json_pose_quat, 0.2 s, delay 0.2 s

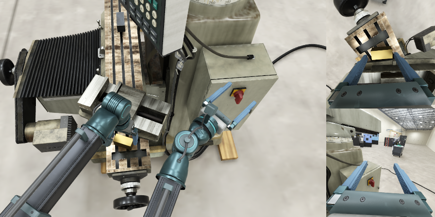R 1051 6 298, 99 -15 -1, -15 -99 0, 80. L 790 263 63, -1 1 -100, -35 94 1, 80. Camera 584 -29 898, 41 27 -87, 61 -79 5
{"right": {"position": [1.051, 0.006, 0.298], "rotation": [0.055, 0.710, -0.053, 0.700], "gripper": 0.080}, "left": {"position": [0.790, 0.263, 0.063], "rotation": [0.002, 0.176, -0.984, -0.004], "gripper": 0.080}}

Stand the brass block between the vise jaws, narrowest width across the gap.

{"right": {"position": [1.052, 0.006, 0.298]}, "left": {"position": [0.792, 0.267, 0.063]}}
